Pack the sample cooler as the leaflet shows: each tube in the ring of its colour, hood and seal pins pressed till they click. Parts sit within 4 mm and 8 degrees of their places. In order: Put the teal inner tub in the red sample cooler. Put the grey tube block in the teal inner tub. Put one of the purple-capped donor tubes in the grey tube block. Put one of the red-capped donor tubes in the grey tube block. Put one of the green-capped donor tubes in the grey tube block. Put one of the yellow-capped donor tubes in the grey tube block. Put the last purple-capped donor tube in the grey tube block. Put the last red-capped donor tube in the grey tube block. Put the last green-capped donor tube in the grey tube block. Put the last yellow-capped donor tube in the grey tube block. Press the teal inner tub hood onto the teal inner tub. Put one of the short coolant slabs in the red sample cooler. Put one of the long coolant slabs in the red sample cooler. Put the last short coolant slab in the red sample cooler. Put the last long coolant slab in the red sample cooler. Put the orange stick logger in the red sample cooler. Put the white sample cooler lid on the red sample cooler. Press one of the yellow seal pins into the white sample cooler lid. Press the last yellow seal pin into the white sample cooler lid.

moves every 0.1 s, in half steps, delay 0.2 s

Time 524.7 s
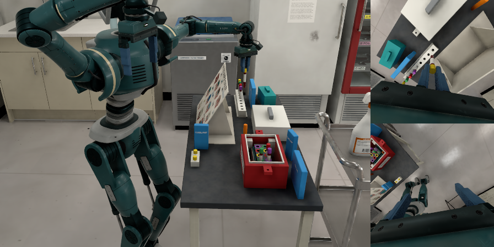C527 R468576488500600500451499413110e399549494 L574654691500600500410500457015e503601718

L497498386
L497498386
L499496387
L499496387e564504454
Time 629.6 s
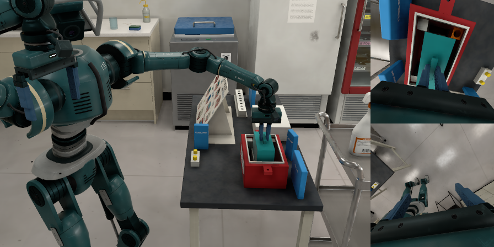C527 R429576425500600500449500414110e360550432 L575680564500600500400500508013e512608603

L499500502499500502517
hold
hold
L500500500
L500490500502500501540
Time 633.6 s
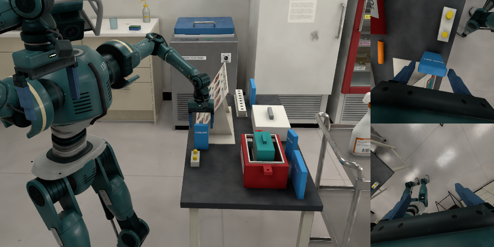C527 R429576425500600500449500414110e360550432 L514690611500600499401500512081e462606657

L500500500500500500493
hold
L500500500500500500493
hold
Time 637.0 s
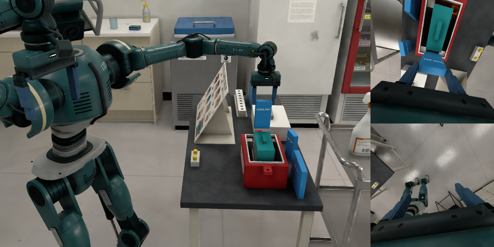C527 R429576425500600500449500414110e360550432 L577652587500600500400500509065e507598617

L499556502
L499558502503500499500
L500560500504500500500
L500560500504500500500
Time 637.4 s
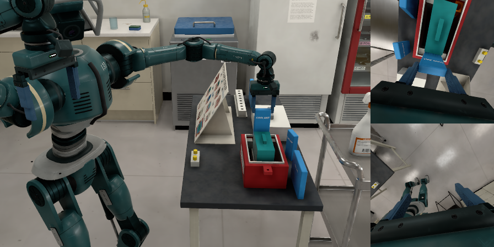C527 R429576425500600500449500414110e360550432 L576663587500600499400500508065e507602617

L502560501
L500558500
L500556500500500500500
L500546500498500499500
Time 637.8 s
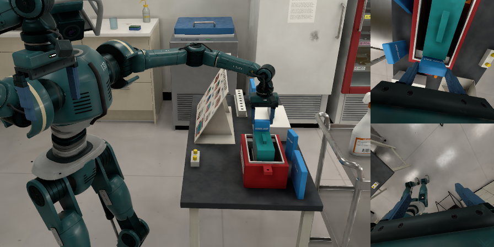C527 R429576425500600500449500414110e360550432 L577676587500600501400500508065e508606615

L500534500
L498516499
L498504499
hold
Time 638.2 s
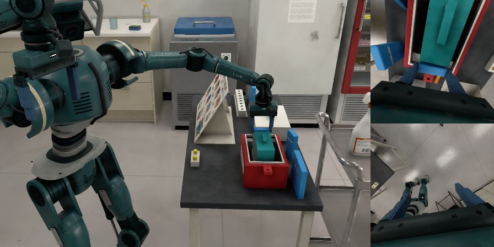C527 R429576425500600500449500414110e360550432 L576685587500600500400500508065e508611614

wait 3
L500500500500500500511
hold
hold
L500500500
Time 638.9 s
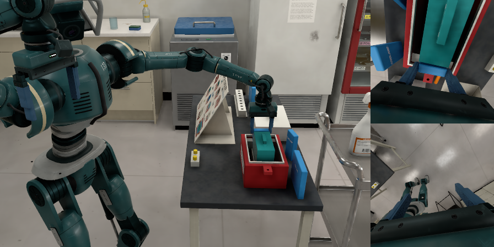C527 R429576425500600500449500414110e360550432 L576685587500600500400500508066e508611614

L500496500
L500478500
L500460500
L500450500
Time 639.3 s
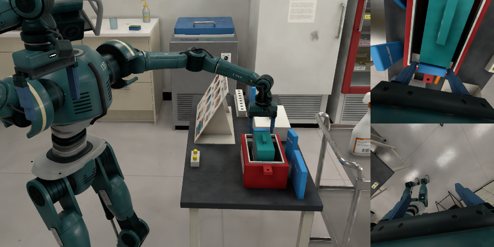C527 R429576425500600500449500414110e360550432 L576685587500600500400500508076e508611614

L500452500
L500470500
hold
L499500502
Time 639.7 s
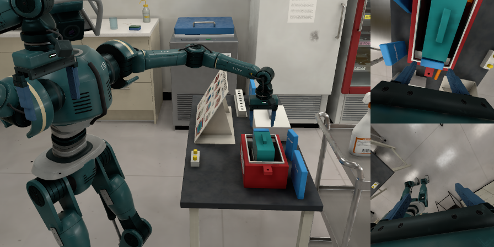C527 R429576425500600500449500414110e360550432 L576675587501600500400501508076e507607615

hold
L500500500
B502504496
B507511491
B512519484
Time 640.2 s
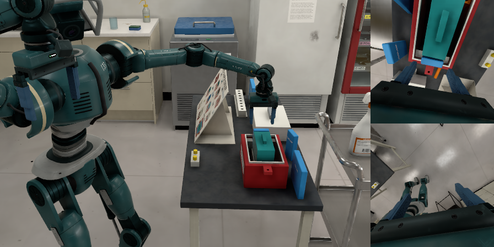C527 R429576425500600500449500414110e360550432 L576674587500600500400500508076e507607616

B517526478
B520530474
B522532472
B521532472
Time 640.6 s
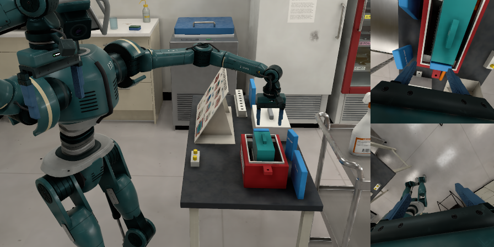C527 R431576428500600500446500416110e363550438 L585674583500600500401500512076e518607615

B520531473
B517527477
B514521482
B509513488
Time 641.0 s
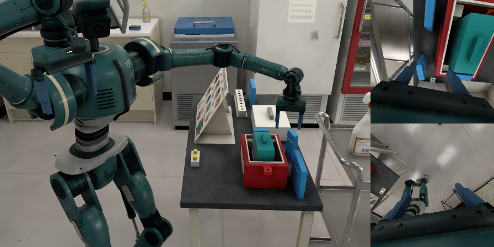C527 R437576432500600500439500421110e369550448 L603674574500600500402500520076e538607612

hold
hold
hold
hold
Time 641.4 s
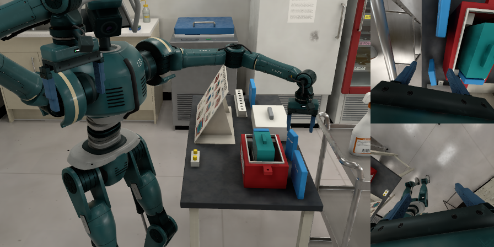C527 R440576434499600500436499423110e372550452 L611674570500600500403500524076e547607609

hold
hold
hold
L499482497500500500493
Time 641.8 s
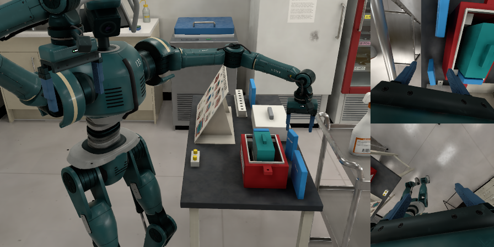C527 R439576434500600500436500423110e372550452 L610674570500600500403500523076e547607610

L498462490
L493450465500496500493
L487452437500494500493
L482472419500492500493
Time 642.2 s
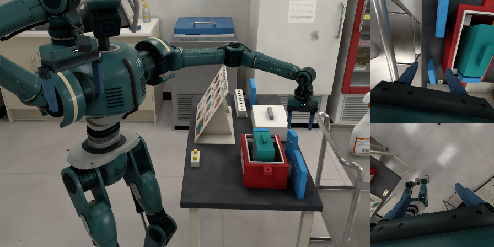C527 R439576434500600500436500423110e372550452 L610670569500600500403500523069e547605610

L482500417500488500493
L482532415500488500493
L482552415499488502493
L484560420499490502500
